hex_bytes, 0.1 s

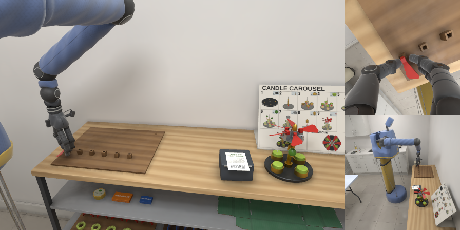R -531 590 996, 0 100 0, 73 0 -68, 30, tips 0 -13 176, 15 26 178, -15 54 178. Base. Camera 638, -2 41 91, 100 5 0

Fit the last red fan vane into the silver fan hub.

800800800800800800D338008128068007ED7FD800800800800800800
